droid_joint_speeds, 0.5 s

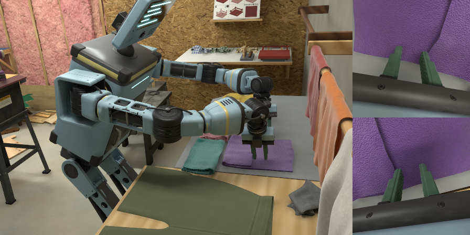R joints 107 13 -82 55 87 -77 -51, 658 -68 882, 8 25 -96, 100 0 8, 29. L joints 104 22 -77 63 84 -79 -47, 655 130 880, 10 -25 -96, -99 -9 -8, 31. Torso joints 406. Base. Camera 760 -1219 1512, -32 87 -38, 94 32 -7

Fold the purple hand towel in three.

[0.00, -0.18, 0.23, -0.57, 0.13, 0.13, 0.06, 0.70, -0.01, -0.12, 0.22, -0.47, 0.14, 0.15, 0.07, 0.69, 0.000, 0.000, 0.000, 0.000]
